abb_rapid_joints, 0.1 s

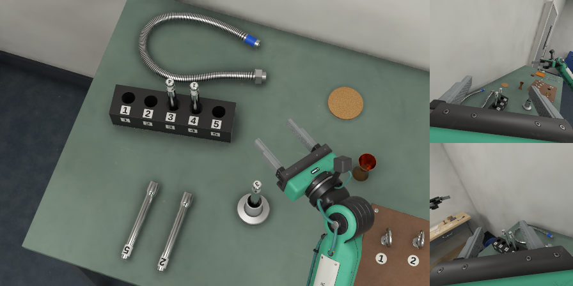R joints 1 26 25 121 -91 64 -32, 544 -340 408, 73 68 -8, 66 -73 -17, 69. L joints 25 34 -1 112 100 -63 140, 594 214 485, 41 -91 -7, -91 -41 -3, 110. Torso joints 816. Camera 44 -288 1675, 35 5 -94, 11 -99 -1
T_ROB_R: MoveAbsJ [1.4,26.4,24.7,121.0,-90.8,63.6,-31.6], vmax, fine, tool0;
T_ROB_R: g_MoveTo 69.0;
T_ROB_L: MoveAbsJ [25.2,34.4,-0.9,111.9,100.2,-63.5,139.9], vmax, fine, tool0;
T_ROB_L: g_MoveTo 110.0;
Set_torso [816.1];

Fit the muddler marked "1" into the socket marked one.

T_ROB_R: MoveAbsJ [1.1,20.2,17.8,122.6,-104.8,56.1,-31.4], vmax, fine, tool0;
T_ROB_R: g_MoveTo 58.0;
T_ROB_L: MoveAbsJ [25.2,34.4,-0.9,111.9,100.3,-63.5,139.8], vmax, fine, tool0;
